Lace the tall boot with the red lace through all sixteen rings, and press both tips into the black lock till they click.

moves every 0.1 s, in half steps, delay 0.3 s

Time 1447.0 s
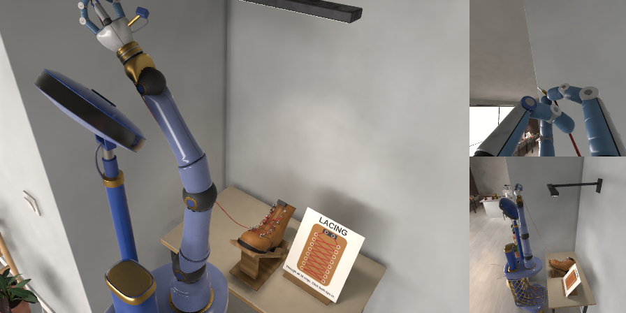C536 R416560491442427537488553584013t500527599i508503633m492502634e479680451

R507538543490522469500
R506522525511528466500
R503512512527532464500
R503508508534532463500e509500509
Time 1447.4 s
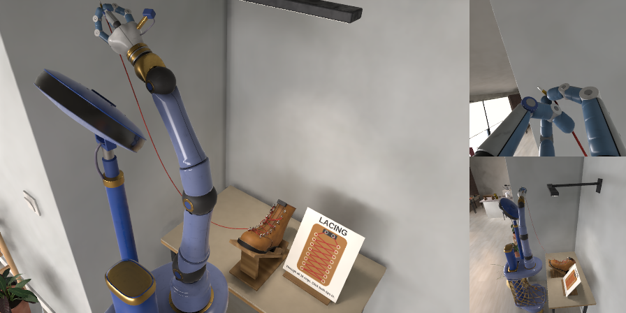C536 R418572504436449558511568573013t500527599i508503633m492502634e478680450

R501508507534530463500
R503506508534530463500
R501506507535532461500
R501508507535532461500
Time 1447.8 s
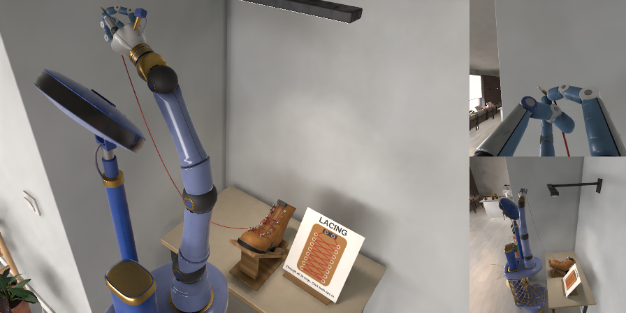C536 R418574506436452560541545579013t500527599i508503633m492502634e479680451

R501508507536530464500
R504506506536530464500
R504506506534530463500
R501508507535530461500
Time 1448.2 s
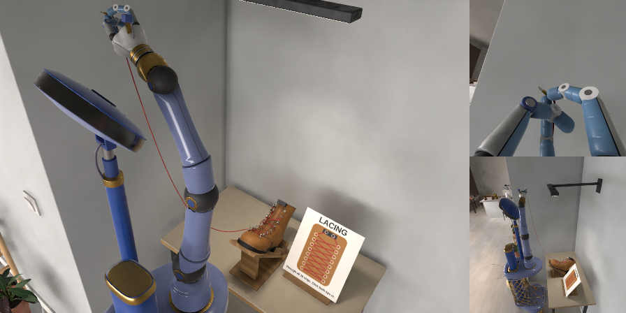C536 R419575508437453562567509574013t500527599i508503633m492502634e480681451

R500508509535530461500
R501508507535530461500
R501508507534528463500e512502508
R502506505535528461500e513502510
